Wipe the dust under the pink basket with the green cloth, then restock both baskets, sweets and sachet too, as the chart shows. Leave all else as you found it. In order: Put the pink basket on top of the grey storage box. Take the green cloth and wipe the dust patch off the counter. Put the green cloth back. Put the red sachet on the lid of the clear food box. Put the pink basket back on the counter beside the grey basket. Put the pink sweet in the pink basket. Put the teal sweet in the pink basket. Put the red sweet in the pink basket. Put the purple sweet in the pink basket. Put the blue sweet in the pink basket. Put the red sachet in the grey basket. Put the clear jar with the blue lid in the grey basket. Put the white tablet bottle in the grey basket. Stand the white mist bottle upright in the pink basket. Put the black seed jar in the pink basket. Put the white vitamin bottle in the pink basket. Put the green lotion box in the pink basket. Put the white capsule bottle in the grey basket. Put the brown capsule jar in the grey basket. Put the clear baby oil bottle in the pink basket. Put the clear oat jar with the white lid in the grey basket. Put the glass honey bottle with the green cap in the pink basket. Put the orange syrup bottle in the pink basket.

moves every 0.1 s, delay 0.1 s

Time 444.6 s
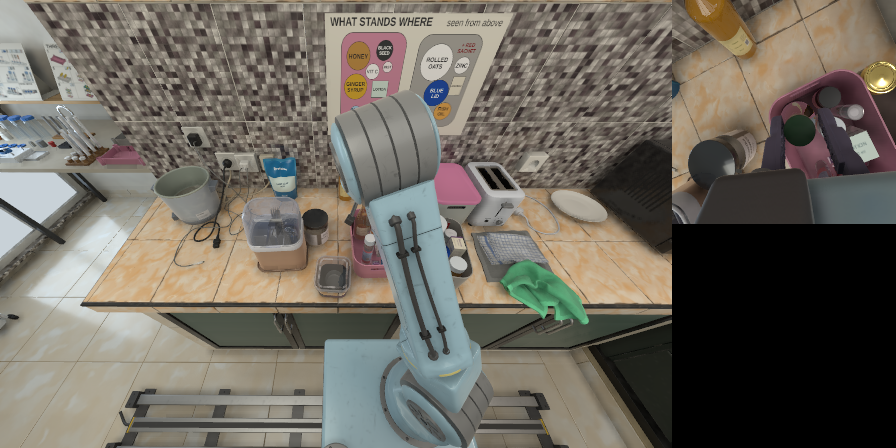C548 R522628395513581557597500477034e513531306 E500549

R495468517
R491473536500501500500
R486482553
R484491562500501500500
R485496562
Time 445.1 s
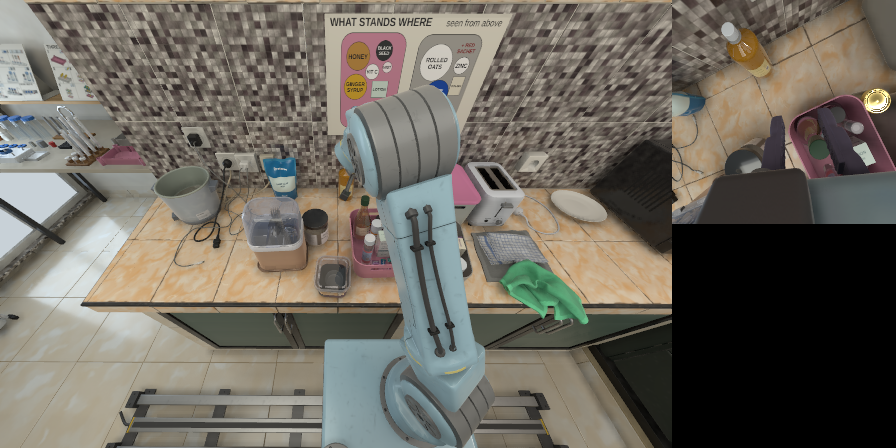C548 R517614410514581557597500476034e517532311 E500549

R485501560500501500500
R486505557
R486509552501501500500
R488513548
R491519534501501500500
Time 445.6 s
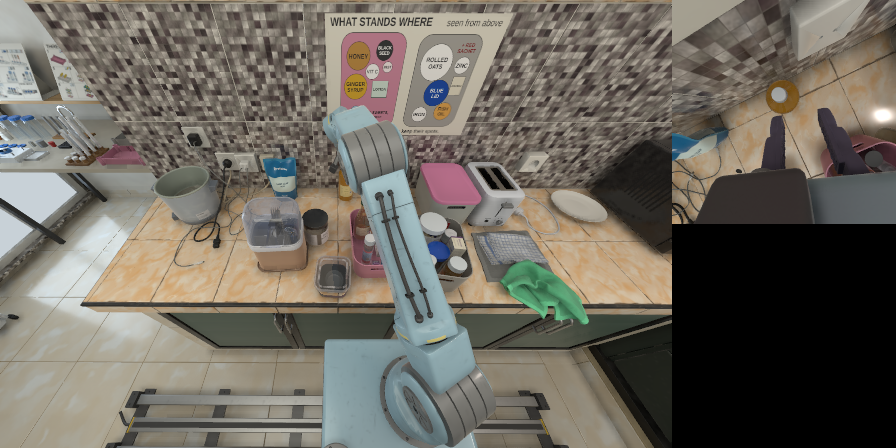C548 R509615441515581556597500474035e514553335 E500549

R496524516
R499518504
hold
R500501500
hold
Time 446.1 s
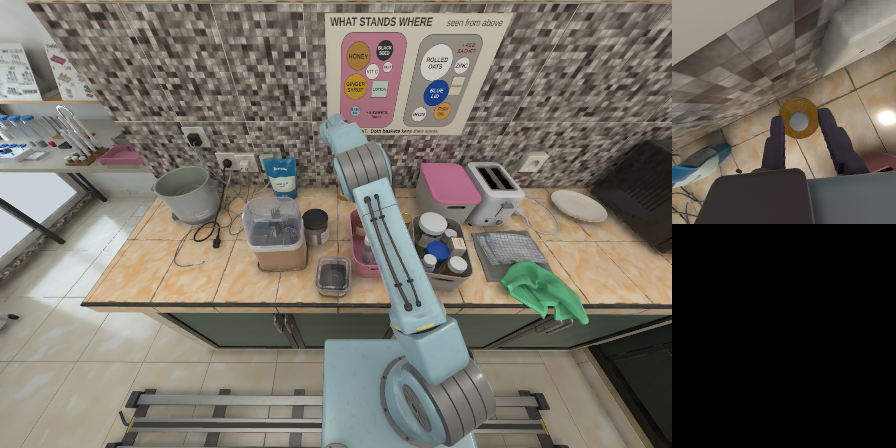C548 R507623451516581557596500473034e513565343 E500549

hold
R501505501
R501511501
R501514501
R501512500
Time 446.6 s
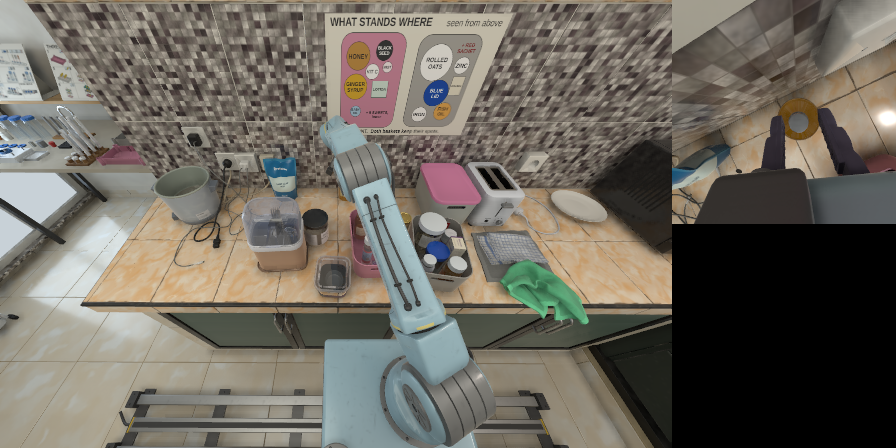C548 R507625451516581557596500473034e513566344 E500549

R502509500
R504506499
R504503499
hold
R501501500
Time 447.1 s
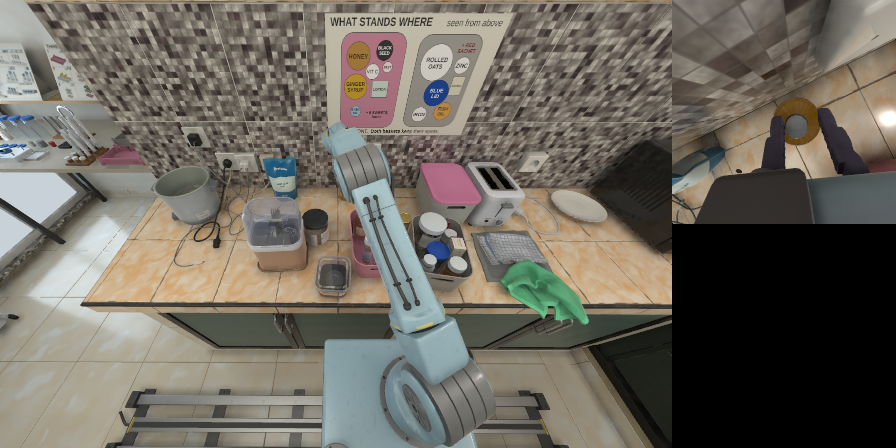C548 R508630451516581557596500474035e513567344 E500549

hold
hold
R501501500500500500466
hold
hold
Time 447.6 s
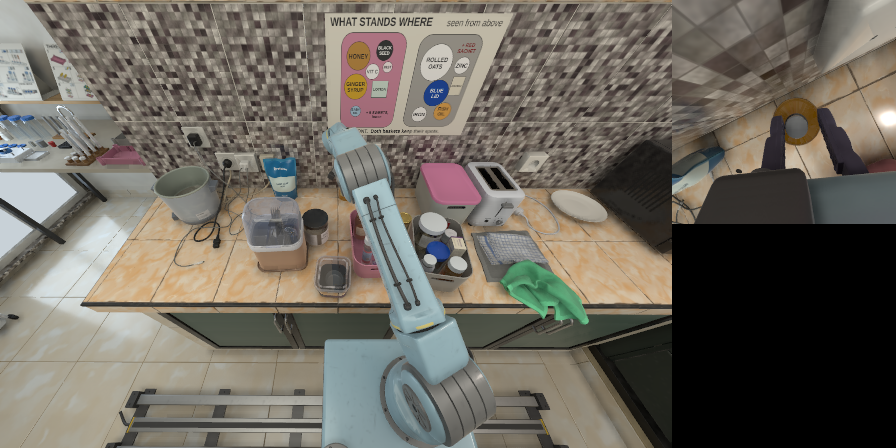C548 R509630451516581557596500474031e513567344 E500549

R500500500
hold
hold
R500499500
R500494499
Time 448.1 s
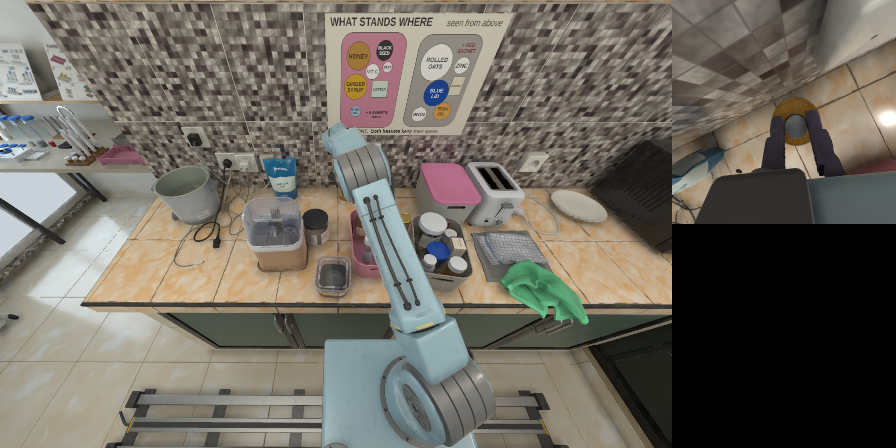C548 R509630451516581557596500473022e513567344 E500549

R499487498
R496475492
R493466483
R490464473
R488466466
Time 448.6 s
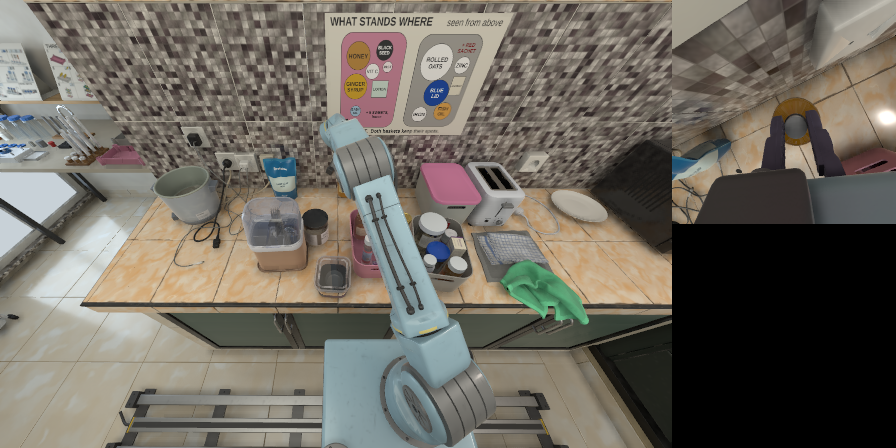C548 R507620445515581557596500474022e513561340 E500549

R489467464499499500500
R491465463
R494465463
R495465463
R498465463
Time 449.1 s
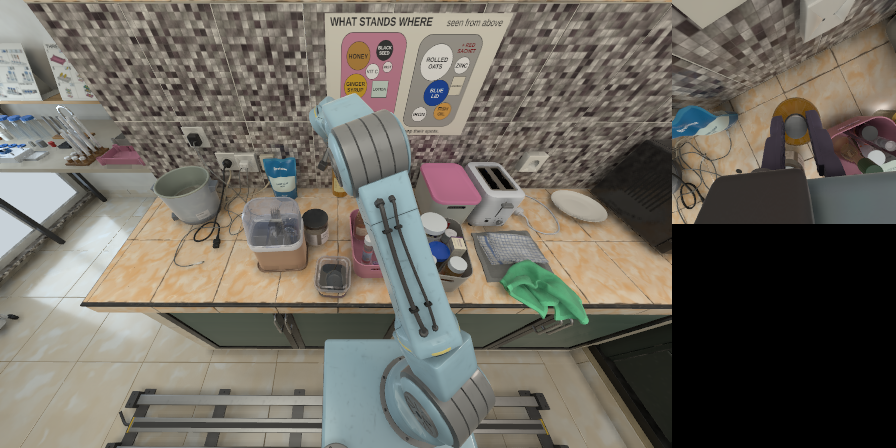C548 R502602426515581557597500475022e511542322 E500549

R501465464
R504465464500499499500
R505465464
R508465465
R510466465500500500500
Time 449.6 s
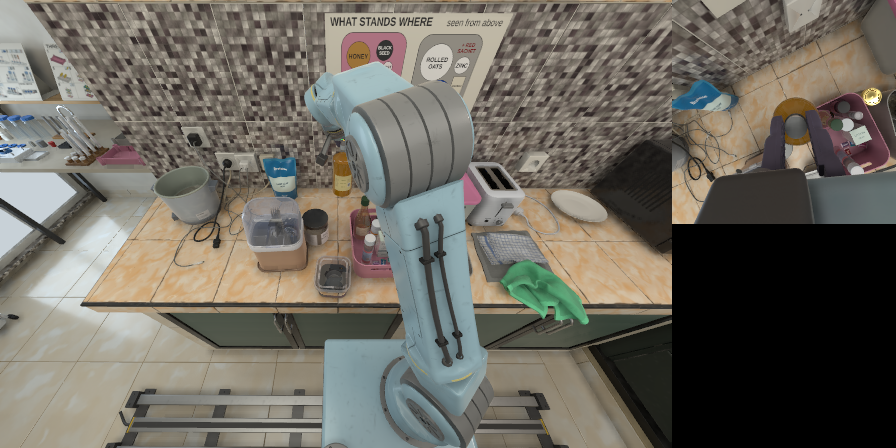C548 R504584406514581557597500476022e517528302 E500549

R515473463
R520481460500499500500
R524490459
R526498460
R526511465
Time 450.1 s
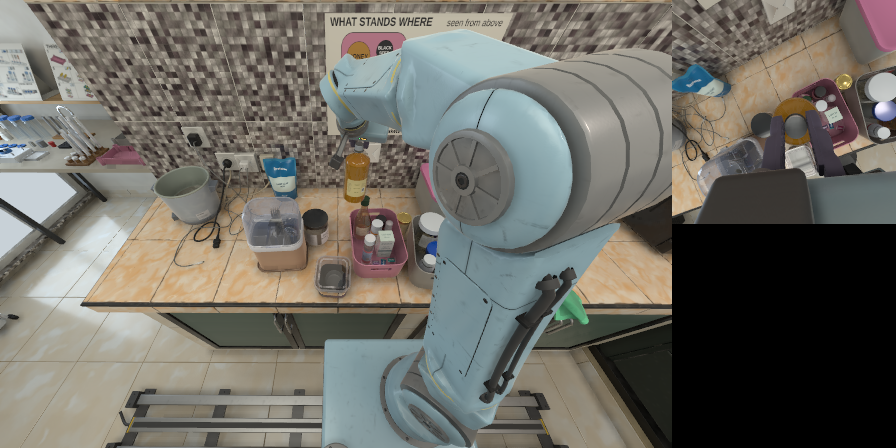C548 R514575386513581557597500477022e531519283 E500549

R523523472
R517526481
R511521488500499500500
R506512493
hold
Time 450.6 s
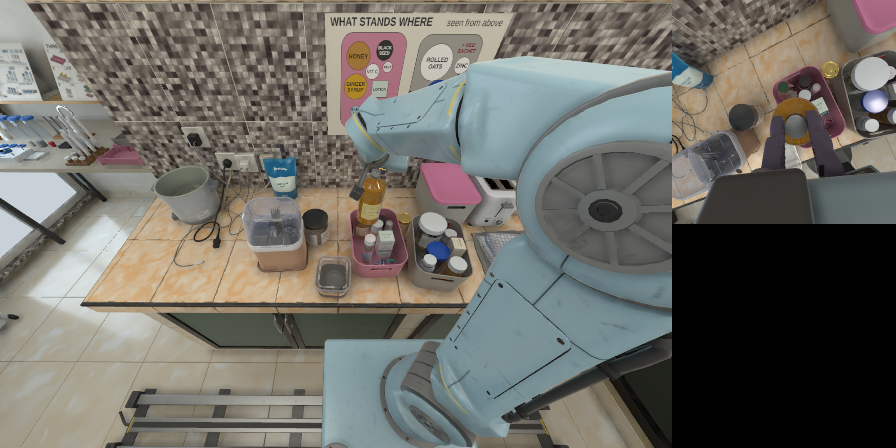C548 R523586374513581557597501477022e541516273 E500549

hold
hold
hold
R500509499
R500521499
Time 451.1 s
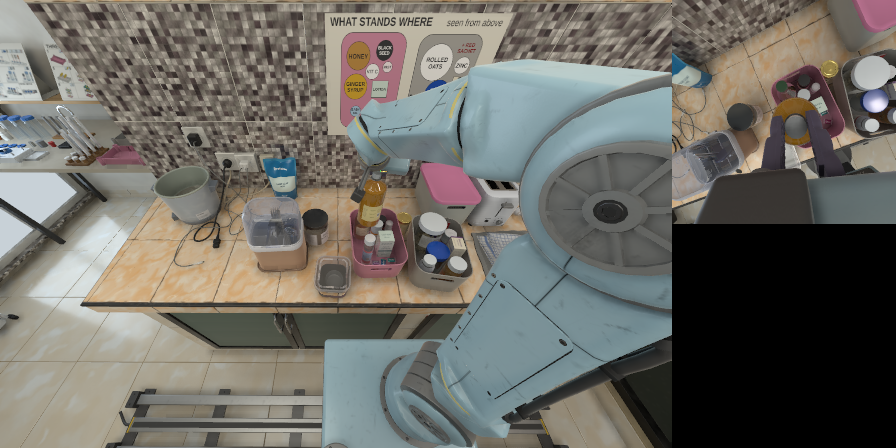C548 R524587374513581557597501477022e541516273 E500549

R500529500
R500531500
R500533499
R500533499500500499500
R500533498
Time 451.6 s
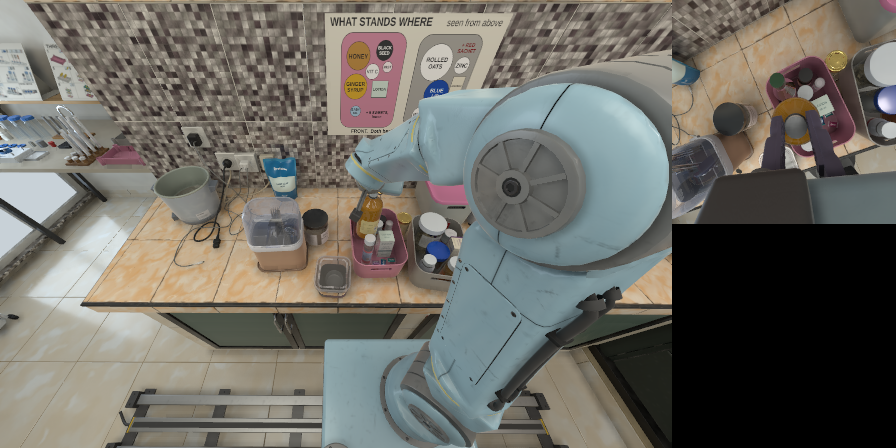C548 R523604374513581557597501477022e535517279 E500549

R500533499
R500532499
R500532499
R500527499
R500520499
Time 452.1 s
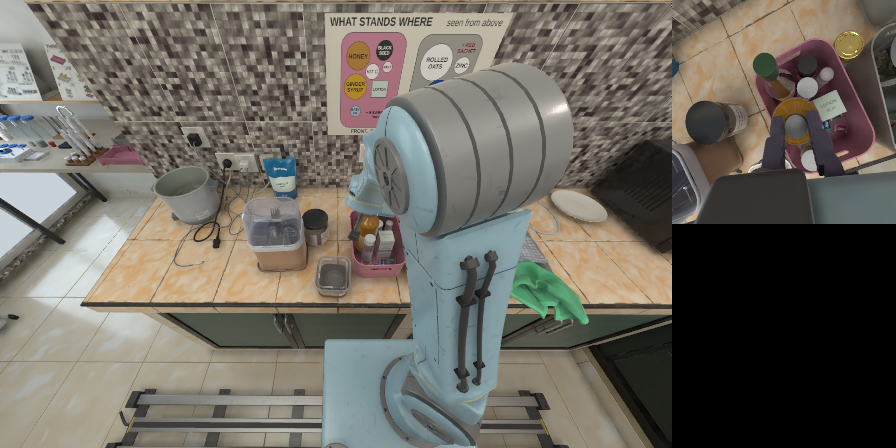C548 R523623374513581557597500477022e521522288 E500549

R500514499
R500510499
hold
R500500499
hold
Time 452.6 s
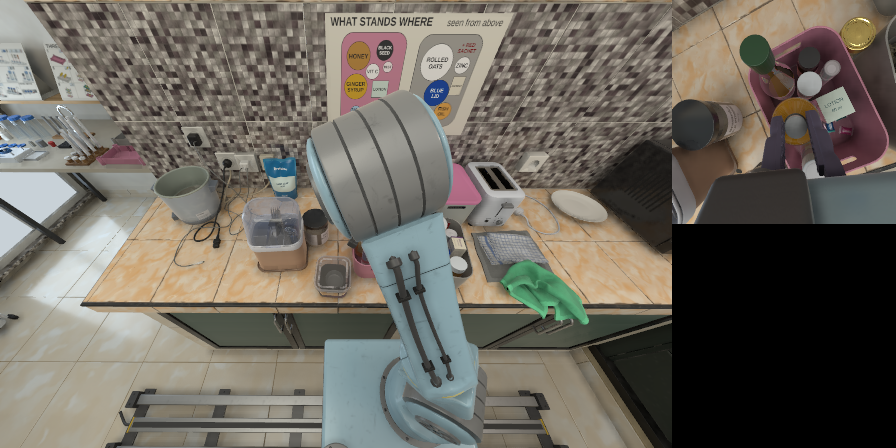C548 R523630374513581557597500477022e508527291 E500549

hold
R501500500500500500510
R501500500500500500507
hold
hold
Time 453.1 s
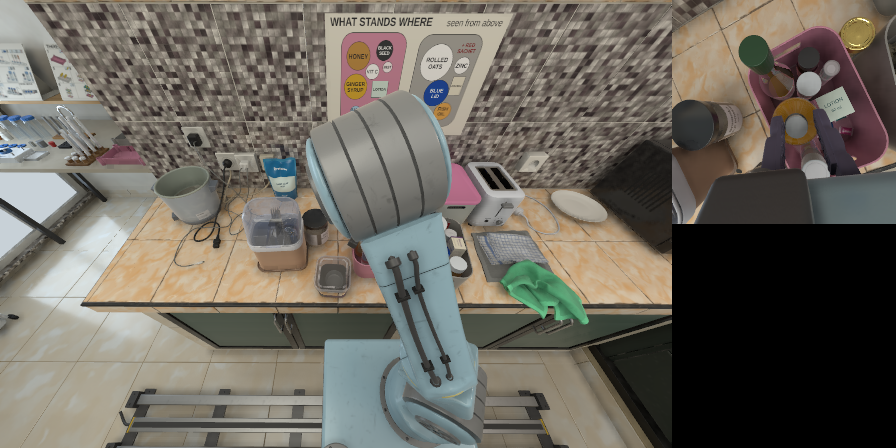C548 R523630374513581557597500477030e508527292 E500549

R500499499
R499491500
R499483500
R503477497498500501500
R505475493496499501500e548484488
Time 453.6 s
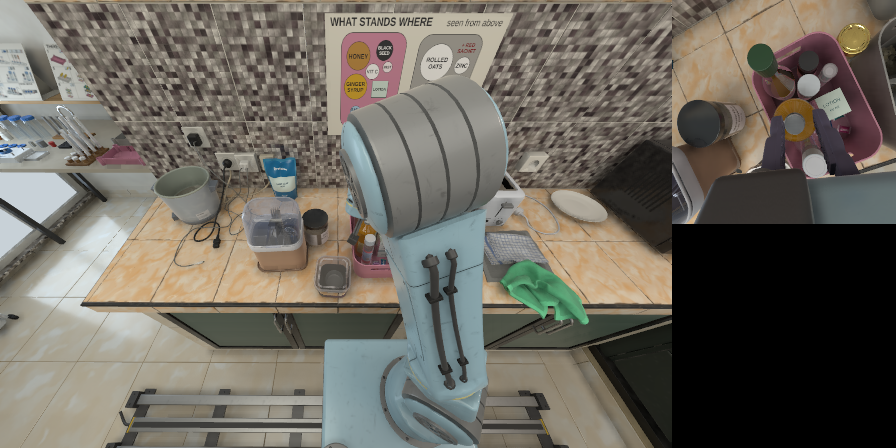C548 R523625374513581557597500477030e515524290 E500549

R508473491495498501531
R509477487493497501500
R513480484491497502500
R514482482490496502500
R514482482490496502500
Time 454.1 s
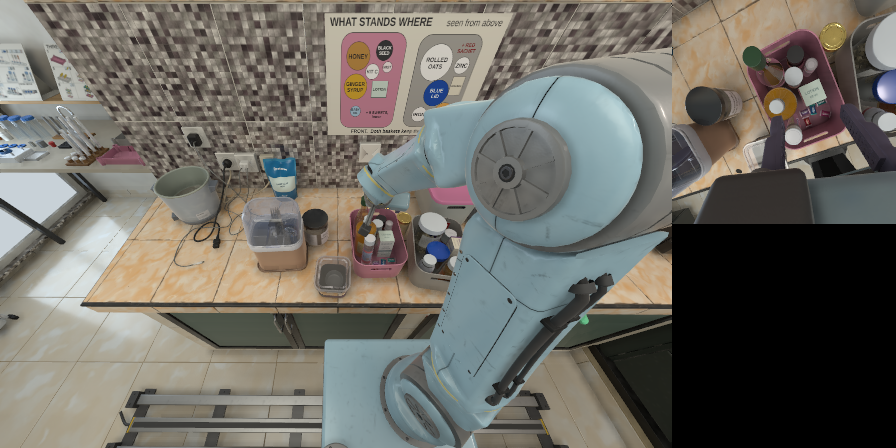C548 R529612367509588547598500481061e537518282 E500549

R518479478488495502500
R523476473485494502500
R525474469483494502500
R528473466480493502500
R530474464479493501500
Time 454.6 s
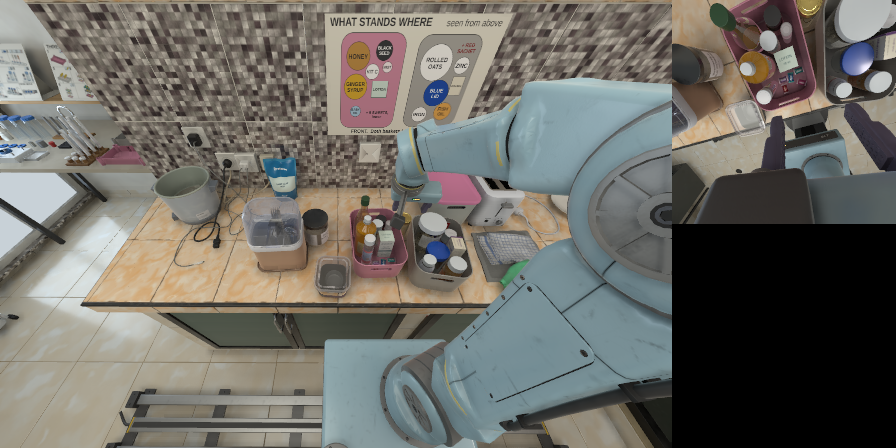C548 R540599353502597523600500491061e546516269 E500549

R526480470483494501500
R519486479488495500500
R511494489493497499500
hold
R501500500
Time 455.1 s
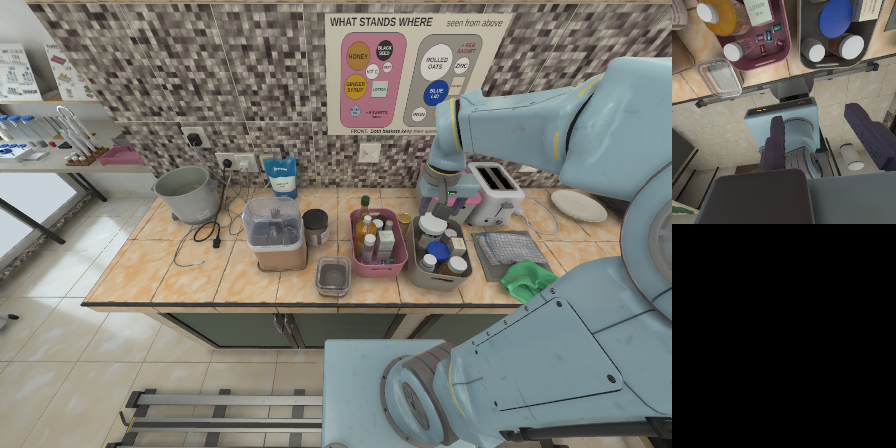C548 R550591341500600500600500500061e550515263 E500549

hold
hold
hold
hold
hold
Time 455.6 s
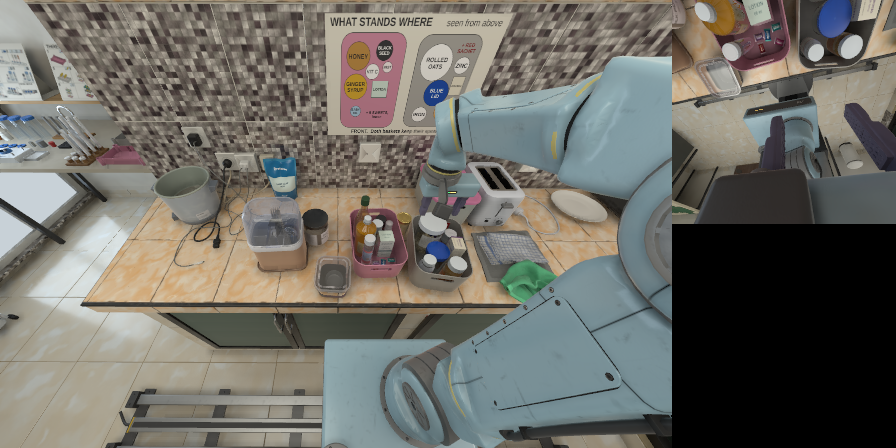C548 R550591341500600500600500500061e550515264 E500549

hold
hold
hold
hold
hold
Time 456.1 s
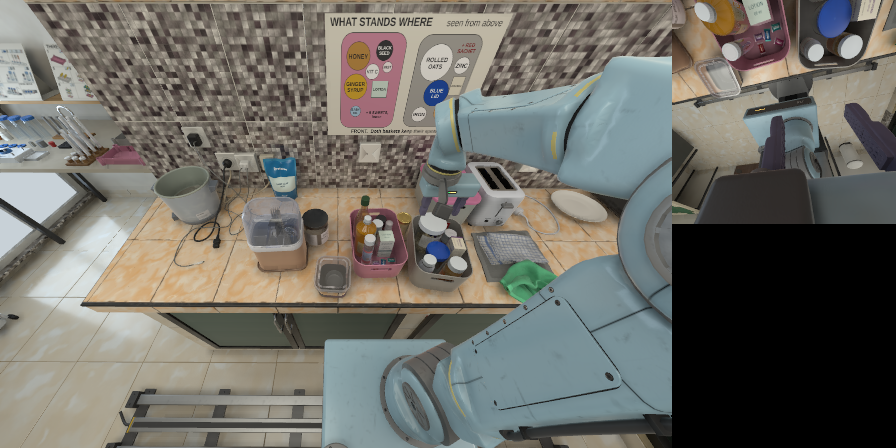C548 R550591341500600500600500500061e550515264 E500549

done
